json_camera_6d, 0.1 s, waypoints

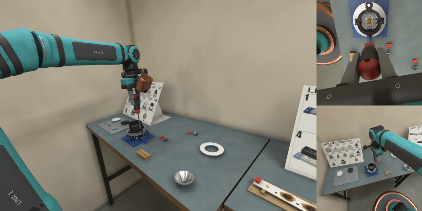R -115 -21 757, 10 95 28, 61 -28 74, 31. Camera 399, -11 -95 -28
{"arm": {"position": [-0.115, -0.021, 0.757], "rotation": [-0.788, -0.102, 0.608, 0.609, -0.282, 0.742], "gripper": 0.031}}

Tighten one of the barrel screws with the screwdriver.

{"arm": {"position": [-0.112, -0.020, 0.759], "rotation": [-0.051, -0.285, 0.957, 0.993, -0.117, 0.018], "gripper": 0.022}}
